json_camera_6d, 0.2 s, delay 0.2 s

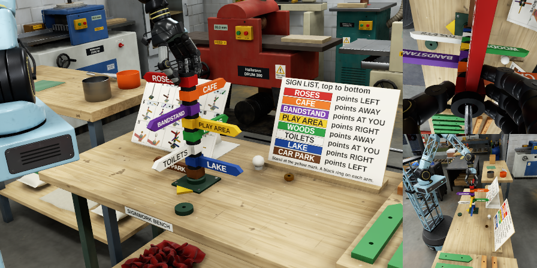R -59 -183 1457, 34 92 18, 56 -35 75, 42, tips 0 -33 176, 30 20 177, 0 32 179, -30 31 178. Base. Camera 711, -7 -93 -36
{"arm": {"position": [-0.059, -0.183, 1.457], "rotation": [-0.756, 0.153, 0.637, 0.560, -0.354, 0.749], "gripper": 0.042, "thumb": [0.000, -0.033, 0.176], "index": [0.030, 0.020, 0.177], "middle": [0.000, 0.032, 0.179], "ring": [-0.030, 0.031, 0.178]}, "base": [0.000, 0.000, 0.000]}

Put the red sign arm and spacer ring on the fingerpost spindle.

{"arm": {"position": [-0.075, -0.213, 1.460], "rotation": [-0.757, 0.153, 0.635, 0.558, -0.354, 0.750], "gripper": 0.055, "thumb": [0.000, -0.042, 0.176], "index": [0.030, 0.036, 0.177], "middle": [0.000, 0.040, 0.179], "ring": [-0.030, 0.039, 0.178]}, "base": [0.000, 0.000, 0.000]}
